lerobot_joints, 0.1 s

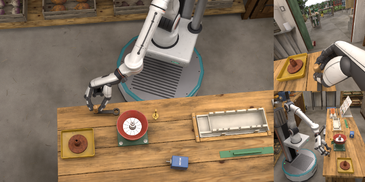R joints 9 1 121 -86 33 148, 678 -189 80, 73 4 -68, 5 -100 0, 17, tips 20 48 176, 33 87 178, 8 86 177, -14 58 82, -30 58 75. Torso joints 343. Base. Camera 1255 158 1764, -39 -10 -91, -30 95 3
{"j1.pos": 9.2, "j2.pos": 0.9, "j3.pos": 120.7, "j4.pos": -86.1, "j5.pos": 33.0, "j6.pos": 148.4, "grip.pos": 13, "thumb_x.pos": 20.1, "thumb_y.pos": 48.2, "thumb_z.pos": 176.3, "index_x.pos": 33.4, "index_y.pos": 87.2, "index_z.pos": 178.0, "middle_x.pos": 8.4, "middle_y.pos": 86.5, "middle_z.pos": 177.2, "ring_x.pos": -13.8, "ring_y.pos": 58.0, "ring_z.pos": 82.4, "little_x.pos": -30.5, "little_y.pos": 58.2, "little_z.pos": 74.9, "t1.pos": 343.0, "forward.pos": 0.0, "left.pos": 0.0, "turn_left.pos": 0.0}

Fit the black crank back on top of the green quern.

{"j1.pos": 8.3, "j2.pos": -2.1, "j3.pos": 115.5, "j4.pos": -74.9, "j5.pos": 39.0, "j6.pos": 133.4, "grip.pos": 2, "thumb_x.pos": 24.5, "thumb_y.pos": 76.2, "thumb_z.pos": 166.3, "index_x.pos": 31.4, "index_y.pos": 73.9, "index_z.pos": 174.2, "middle_x.pos": 8.6, "middle_y.pos": 75.0, "middle_z.pos": 172.7, "ring_x.pos": -14.4, "ring_y.pos": 59.5, "ring_z.pos": 80.0, "little_x.pos": -30.3, "little_y.pos": 58.7, "little_z.pos": 72.9, "t1.pos": 343.2, "forward.pos": 0.0, "left.pos": 0.0, "turn_left.pos": 0.0}
